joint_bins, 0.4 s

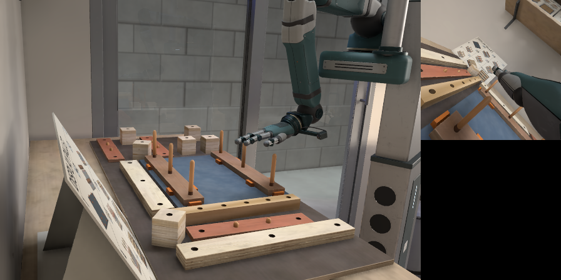R joints -75 74 127 -86 0, 163 430 107, 13 45 -88, 23 85 47, 29, tips 55 104 74, 27 143 97, 4 154 102. Torso joints 840. Base. Camera -357 1334 414, 60 -77 -24, -78 -62 5

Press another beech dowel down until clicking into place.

120 155 103 127 129 79 128 128 128 128 128 128 128 128 128 128 128 128 128
